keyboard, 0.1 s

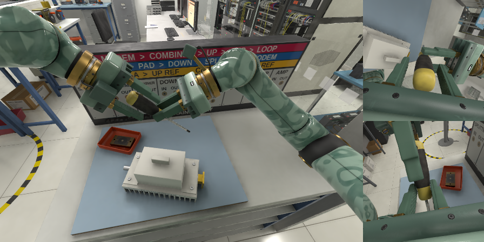R -58 241 281, -87 47 -14, -15 2 99, 27. L -83 220 274, 70 71 11, 70 -71 12, 56. Base. Head -7 44. Camera 493, 0 70 72, 100 0 0

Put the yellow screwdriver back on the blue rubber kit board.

R> x27 L> a9 r10 s1
